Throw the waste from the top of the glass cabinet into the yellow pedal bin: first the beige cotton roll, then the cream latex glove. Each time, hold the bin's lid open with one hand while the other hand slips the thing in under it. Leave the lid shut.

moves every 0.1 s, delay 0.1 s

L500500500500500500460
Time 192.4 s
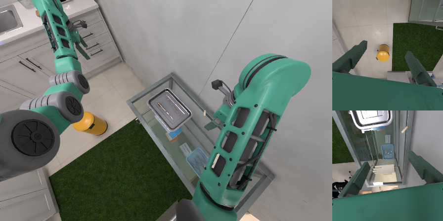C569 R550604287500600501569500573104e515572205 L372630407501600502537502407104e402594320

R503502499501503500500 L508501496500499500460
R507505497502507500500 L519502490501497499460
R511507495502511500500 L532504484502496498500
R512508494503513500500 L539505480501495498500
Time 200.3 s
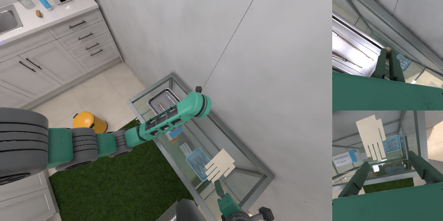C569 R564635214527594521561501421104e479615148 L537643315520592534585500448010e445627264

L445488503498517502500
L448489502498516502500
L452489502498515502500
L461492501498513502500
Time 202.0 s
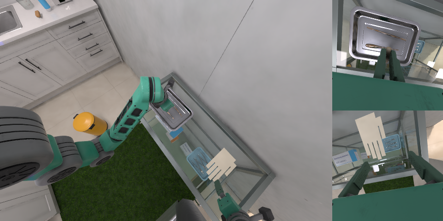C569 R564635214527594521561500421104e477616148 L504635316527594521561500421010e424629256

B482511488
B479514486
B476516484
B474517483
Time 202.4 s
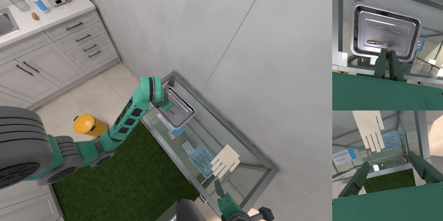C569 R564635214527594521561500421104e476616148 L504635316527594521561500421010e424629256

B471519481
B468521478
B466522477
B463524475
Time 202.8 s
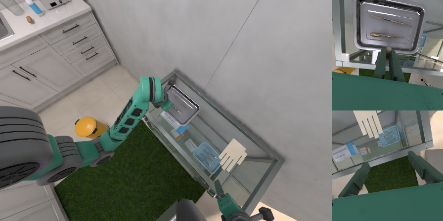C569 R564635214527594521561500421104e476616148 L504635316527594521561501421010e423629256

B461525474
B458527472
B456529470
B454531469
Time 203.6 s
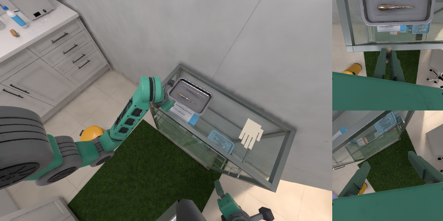C569 R564635214527594521561500421104e479615148 L504635316527594521561501421010e425629256

B445537463
B443538461
B442539461
B441540460
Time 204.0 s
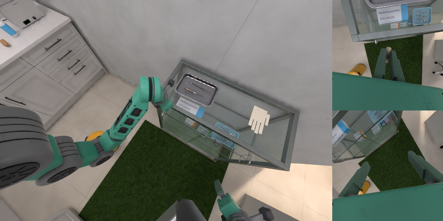C569 R564635214527594521561500421104e474615148 L504635316527594521561500420010e422629256

B439541459
B438542458
B438543457
B437543457
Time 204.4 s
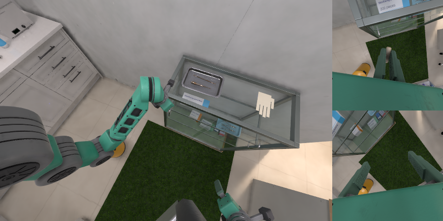C569 R564635214527594521561500421104e478615148 L504635316527594521561500420010e425629256

B436543457
B436543456
B435544456
B435544456
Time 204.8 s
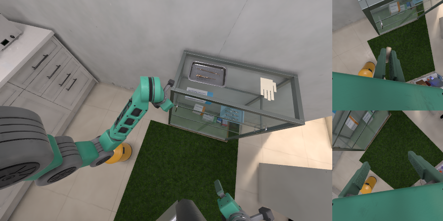C569 R564635214527594521561500421104e478615148 L504635316527594521561500420010e425629256

B436544456
B435544455
B436543456
B435544456
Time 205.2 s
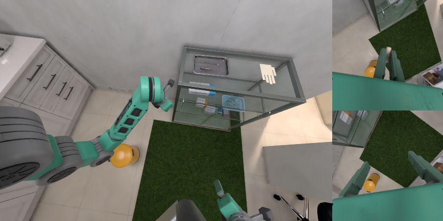C569 R564635214527594521561501421104e478615148 L504635316527594521561500420010e425629256

L499500500 B437543457
B438542458
B438542458
B439541459
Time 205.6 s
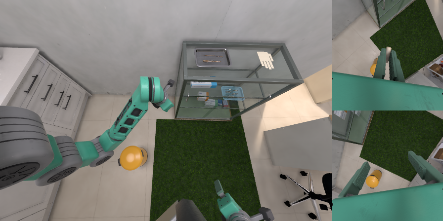C569 R564635214527594521561500421104e478616148 L504635316528594521561500420010e424629256

B439541459
R500500500 B440540459
B442539461
B444538462
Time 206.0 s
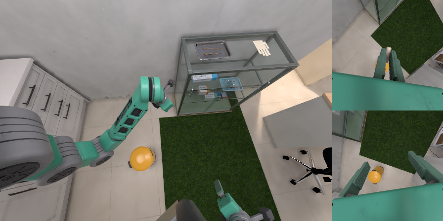C569 R564635214527594521561500421104e478615148 L504635316527594521561500420010e425629256

B446537463
B447536464
B448534465
B450533466
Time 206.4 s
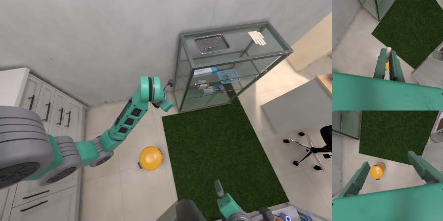C569 R564635214527594521561500421104e474615148 L504635316527594521561500420010e422629256

B452532467
B454530469
B457528471
B459527473
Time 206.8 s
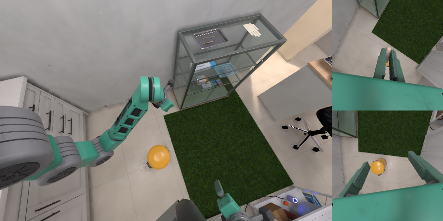C569 R564635214527594521561500421104e475615148 L504635316527594521561500420010e422629256

B462525475
B464524476
B466522477
B469520479
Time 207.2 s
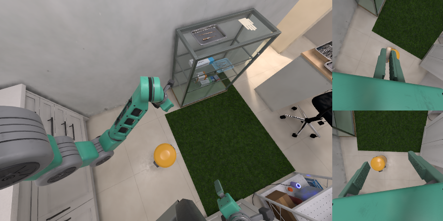C569 R564635214527594521561500421104e478615148 L504635316528594521561500420010e425629256

B472518481
B475516483
B478514485
B480513487
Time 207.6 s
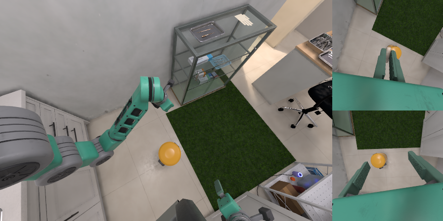C569 R564635214527594521561500421104e478615148 L504635316527594521561500420010e425629255

B483511489
B486509491
B490506493
B492505494
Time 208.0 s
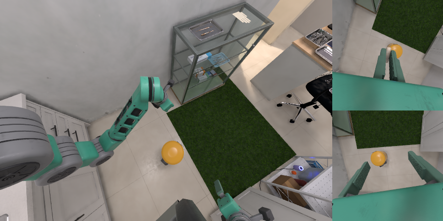C569 R564635214527594521561500421104e478615148 L504635316528594521560500420010e424629255

B495503496
hold
hold
hold
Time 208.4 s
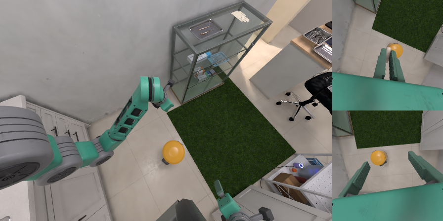C569 R564635214527594521561500421104e478615148 L504635316528594521560500420010e425629255

hold
hold
R500501500 L500501500
R500504500e500504500 L500504500e500504500
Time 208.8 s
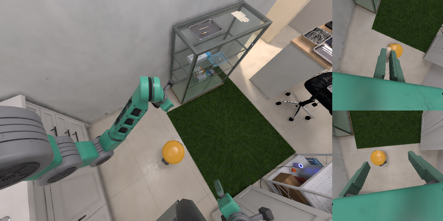C569 R564635214527594521561500421104e478615148 L504635316528594521560500420010e425629255

R500508500e500509500 L500509500e500509500
R500513500e500514500 L500513500e500514500
R500517500e500518500 L500517500e500518500
R500522500e500521500 L500521500e500521500
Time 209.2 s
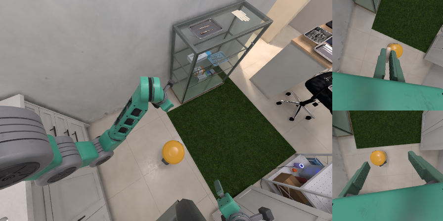C569 R564635214527594521561500421104e478617148 L504636316528594521561500420010e424630255

R500525500e499523499 L500525500e499523499
R500529500e498524499 L500529500e497524498
R500528500e499525499 L500529500e498524498
R500526500e500525500 L500525500e499524500
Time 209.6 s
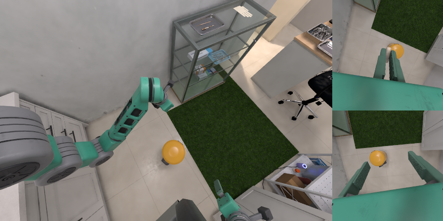C569 R564636214527594521561500421104e478616148 L504636316528594521560500420010e424629255

R500524500e500524500 L500524500e500524500
R500524500e500524500 L500524500e500524500
R500524500e500524500 L500525500e500525500
R500524500e500525500 L500524500e500525500
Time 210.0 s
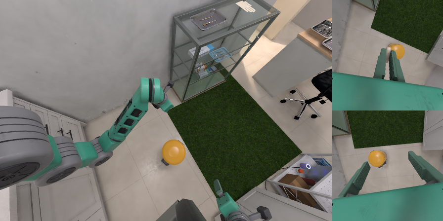C569 R564637214527594521561500421104e478616148 L504637316528594521561500420010e424629255

R500525500e500524500 L500524500e500525500
R500524500e500525500 L500523500e501525500
R500524500e500524500 L500524500e500524500
R500523500e500524500 L500523500e500524500
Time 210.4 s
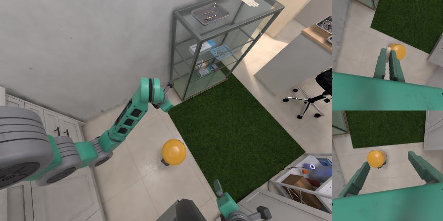C569 R564637214527594521561500421104e478617148 L504637316528594521561500420010e424630255

R500524500e500524500 L500524500e500524500
R500524500e500524500 L500525500e500524500
R500524500e500524500 L500524500e500524500
R500524500e500524500 L500524500e500524500
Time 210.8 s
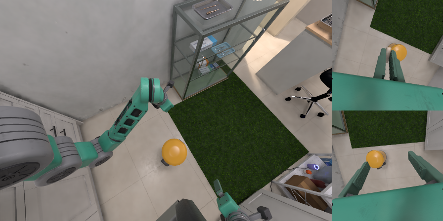C569 R564637214527594521561500421104e478616148 L504637316528594521561500420010e424629255

R500524500e500524500 L500524500e500524500
R500523500e500524500 L500523500e501524500
R500523500e500524500 L500522500e501524501
R500524500e500524500 L500524500e500524500
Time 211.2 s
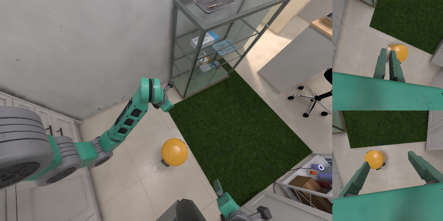C569 R564637214527594521561500421104e478616148 L504637316528594521561500420010e424629255

R500525500e500525500 L500525500e500524500
R500524500e500524500 L500525500e500524500
R500523500e500524500 L500523500e500524500
R500523500e500524500 L500523500e500524500
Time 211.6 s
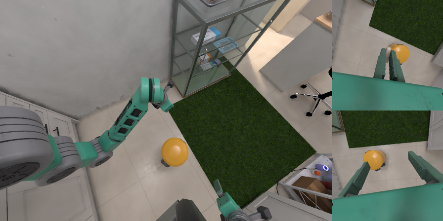C569 R564637214527594521561500421104e478616148 L504637316528594521561500420010e424629255

R500525500e500524500 L500524500e500524500
R500523500e500524500 L500523500e500524500
R500522500e500523500 L500522500e501524501
R500519500e501523501 L500519500e502523502
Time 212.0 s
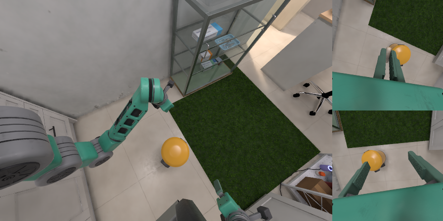C569 R564637214527594521561500421104e478616148 L504637316528594521561500420010e424629255

R500515500e502520501 L500515500e503520502
R500510500e501514501 L500510500e502513501
R500505500 Le501506501
L500503500
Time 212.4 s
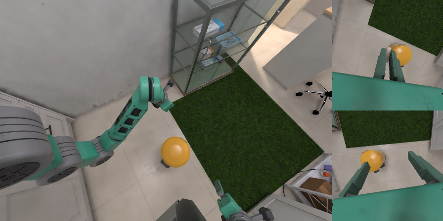C569 R564635214527594521561500421104e478616148 L504635316528594521560500420010e425629256

hold
hold
hold
R494509501501499499500 L497509497500499500500
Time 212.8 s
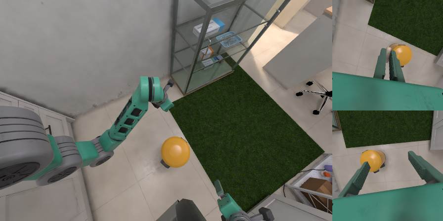C569 R564635214527594521561500421104e478616148 L504635316528594521561500420010e425629255

R487519503502499498500 L492520492
R478531503503498497500 L486536486500498500500
R472538503503498497500 L481546482500497500500
R469544504504497496500 L480553480501496499500
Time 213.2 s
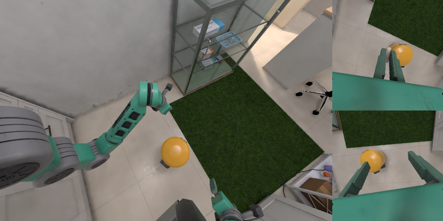C569 R560641215529593523562500422104e473616142 L501642314527594521562500421010e418630251

R467547506505497495500 L480555480501496499500
R466548506505497495500 L479556479501496499500
R466548506505497495500 L479555480500496499500
R467547506505497495500 L479555480500496499500
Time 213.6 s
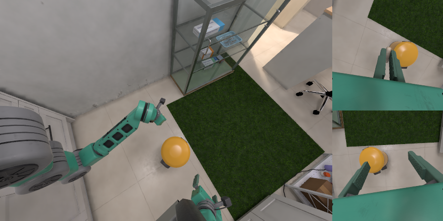C569 R547659217533590529565501424104e466610125 L494663306526594523566501425010e401626240

R467548506505497495500e525492459 L480555480501496499500e480489490
R466548506505496495500e537497464 L479556479501496499500e470484491
R466548506505496495500e549500472 L479556479501496499500
R466547506505497495500e559502482 L478555479501496499500
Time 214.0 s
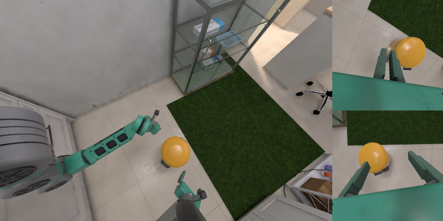C569 R533679219538585537569501427104e481606107 L485687297525593525570500429010e386618234

R466549505505497496500 L479556480501497499500
R467547506505497496500 L480555480500497499500
R466547506505497496500 L480555481500497499500
R465547507505497496500 L480553482500496499500
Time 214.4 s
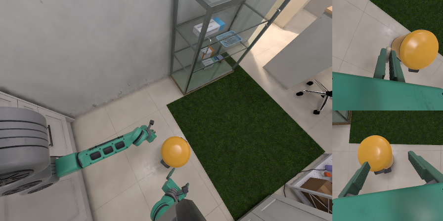C569 R521695221541580543571501430104e500608106 L477705290525593527573500432010e381616235

R465548507505497496500 L481549483500497500500
R465548507505497496500 L485538486500497500500
R466547506505497496500 L489527489
R467543505504497496500 L494515494500499499500
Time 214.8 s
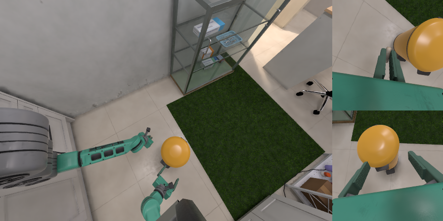C569 R506716224545573551574501433104e522619128 L470725283524593529577500436010e378616242

R470539504503497497500
R476532503502497498500
R483524502502498498500
R491513501
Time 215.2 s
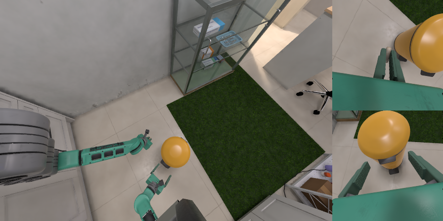C569 R496730225547569556577500436104e519626142 L469728282524593529577500436010e378616242

R496505500
hold
hold
hold
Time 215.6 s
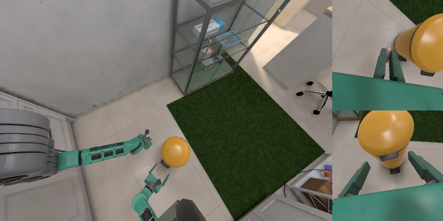C569 R494732225547568557577500436104e518626144 L469728282524593529577500436010e378616242

R502508503
R504517505
R507528508 L500500500
R508532511
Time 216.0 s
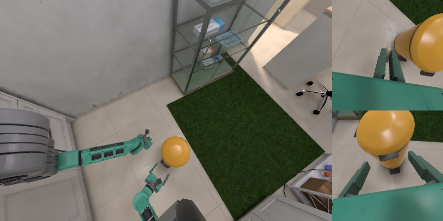C569 R495736226547568556577500436104e514628146 L469728282524593529577500436010e378616243

R510531512e474504516
R510526512
R510520511
R508515509
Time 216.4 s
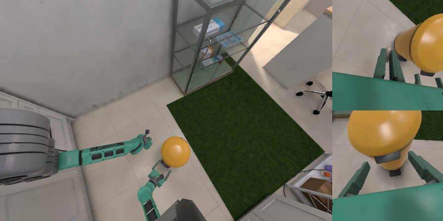C569 R499749231547568556577500436104e505631152 L469729282524593529577500436010e379616243

R505507505
hold
R500500500
hold
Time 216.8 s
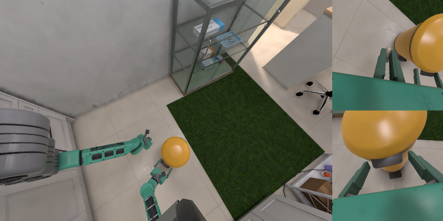C569 R501751233547568556577500436104e503631153 L469729282524593529577500436010e379616243

hold
hold
R500500500500500500460
R500500500500500500460
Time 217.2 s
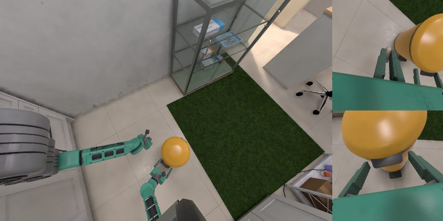C569 R500751233547568556577500436104e503631153 L469729282524593529577500436010e379616243

R500500500500500500460
R500500500
hold
R500500500500500500461
hold
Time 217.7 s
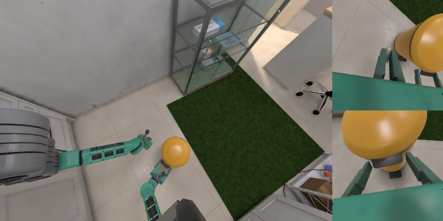C569 R500751233547568556577500436087e503631153 L469729282524593529577500436010e379616243

hold
hold
hold
hold
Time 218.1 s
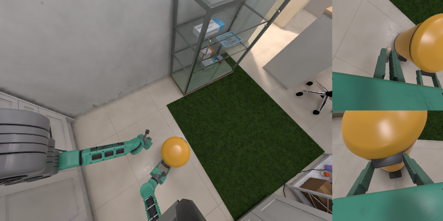C569 R500752233547568556577500436075e503631153 L469729282524593529577500436010e379616243

hold
R500493499497500502500
R500484499494500505500
R501473500490500508500
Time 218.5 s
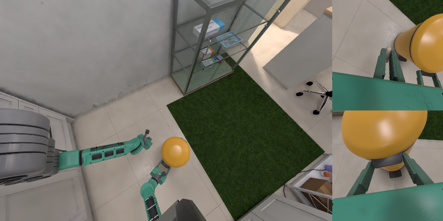C569 R500750233545570555577500436075e504631152 L469729282524593529577500436010e379616242

R502465501488500510500
R504458504487500511500
R506455506486500512500
R508456509486501513500
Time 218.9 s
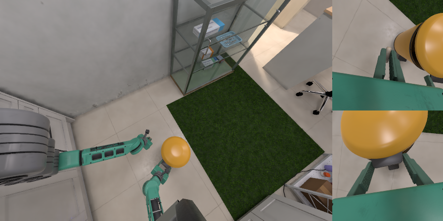C569 R501736234534584541578499437075e507627138 L469729282524593529577500436010e379616242

R509457511485501513500
R511458514485501513500
R513460516485501513500 L501500499
R515462519486502513500e484511531 L507501495e500500501
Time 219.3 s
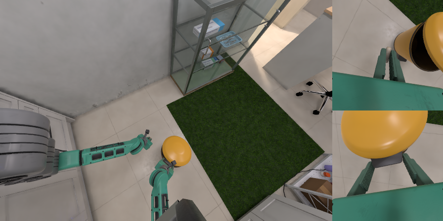C569 R505720238518596522578499438075e499625135 L469729282524593529577500436010e379616243

R517463521486502513500 L516503489501500500500
R519465523485502513500 L529505482
R521466525485502513500 L539507476502500499500
R523469527485502513500 L545508471
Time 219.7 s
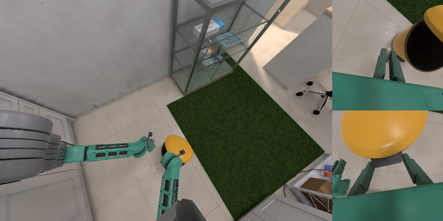C569 R511706246502600501578499438075e495629150 L476730277524592530577501436010e381619251

R524472529485502513500 L547509468501500498500
R524477528486502513500 L548508468
R523480527487502511500 L547509470501500499500
R520486522490502509500 L545513472
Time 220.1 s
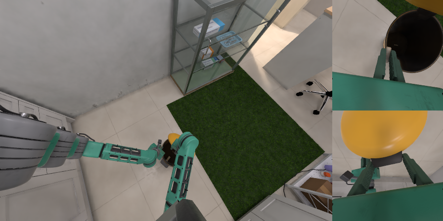C569 R519695256485597480578499438074e501628175 L494734266526591532577500436010e396626261

R515491516493501506500 L542518475499500500500
R508497508497501503500 L536524481498500501500
L530529486497500502500
L523533492496500502500
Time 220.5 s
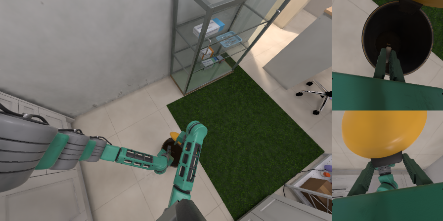C569 R524691262478593472578500437074e507623191 L510743257525591532577501437010e419632257

R501502499 L518533497495500503500
L514529500496500503500
L510521501497500502500
L505512500
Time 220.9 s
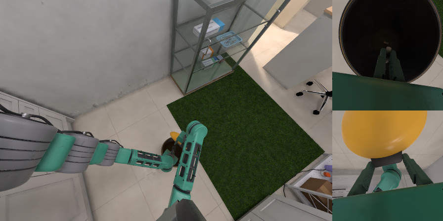C569 R524691262478593472578500437074e507623191 L516754256522594527577500437010e434631254

hold
hold
hold
hold
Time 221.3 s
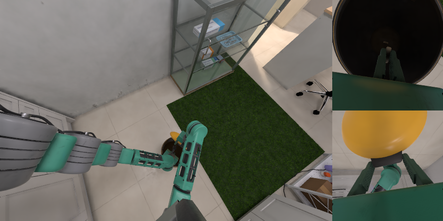C569 R524691262478593472578500437074e507623191 L516755256522594527577500437010e435631253

hold
hold
L502500500
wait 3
L501500500500500500540
L501500500500500500540
L501500500500500500540
